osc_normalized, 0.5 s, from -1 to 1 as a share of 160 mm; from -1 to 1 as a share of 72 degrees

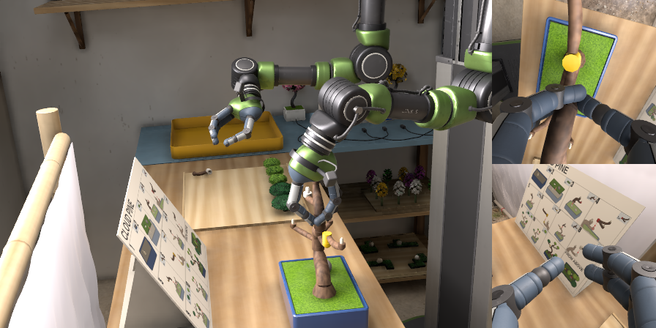R 538 -204 283, 79 41 -45, 54 -82 20, 19, tips 0 -19 145, 12 17 147, -12 17 147. L 520 209 227, -8 -2 -100, 98 -20 -8, 4, tips 0 10 141, 12 3 140, -12 -23 147. Base. Camera 1070 1118 734, -38 -86 -34, -90 43 -6

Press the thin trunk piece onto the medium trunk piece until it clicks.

[-0.100, -0.245, -0.005, -0.145, -0.060, 0.032, 0.58, 0.000, -0.023, -0.004, 0.000, 0.029, -0.002, 0.000, 0.024, -0.001, -0.006, 0.009, 0.023, -0.013, -0.006, -0.011, 0.29, 0.000, 0.118, 0.022, 0.000, -0.252, 0.039, 0.000, -0.046, -0.007, 0.000, 0.000, 0.000]
